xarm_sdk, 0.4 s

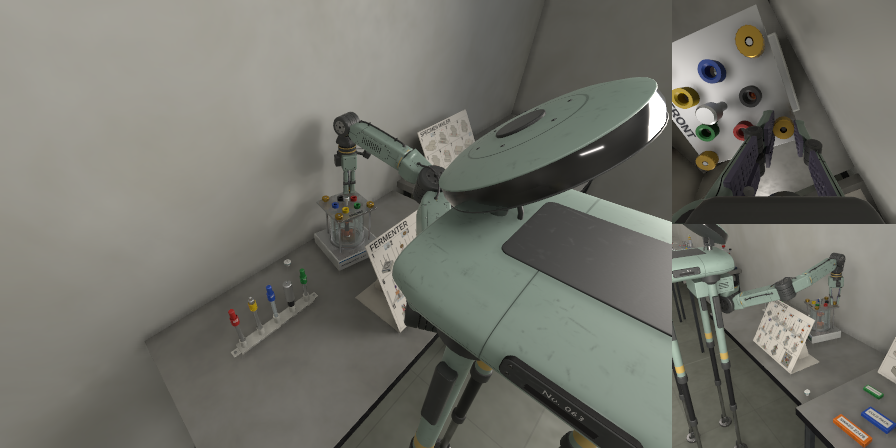R 783 -265 235, 0 0 -100, 86 -51 0, 24. Base. Camera 19 437 862, 61 -50 -61, -66 -75 -4
arm.set_servo_cartesian([782.8, -264.9, 234.9, 179.8, 0.1, 59.4])
arm.set_gripper_position(170)
base.move(0.0, 0.0, 0.0)

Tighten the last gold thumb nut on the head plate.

arm.set_servo_cartesian([782.9, -264.7, 234.9, 179.8, 0.0, 7.9])
arm.set_gripper_position(79)
